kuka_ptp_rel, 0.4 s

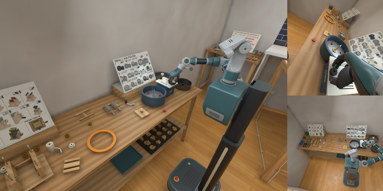R joints 99 65 -103 101 117 -54 -44, 520 -196 149, 3 0 -100, 34 94 1, 31, tips 15 24 124, 24 70 125, 7 70 125, -10 40 66, -22 39 60. Torso joints 675. Base. Camera -130 884 815, 57 -61 -55, -71 -71 5

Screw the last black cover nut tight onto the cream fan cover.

PTP_REL {A1 -0.08, A2 0.09, A3 -0.06, A4 -0.11, A5 0.10, A6 0.01, A7 -0.27}
GRIP(31.2)
SET_thumb({thumb_x -0.9, thumb_y -0.9, thumb_z 1.0})
SET_index({index_x -0.2, index_y -0.3, index_z 1.0})
SET_middle({middle_x 0.0, middle_y 1.9, middle_z 0.0})
SET_ring({ring_x 1.1, ring_y 0.0, ring_z 0.0})
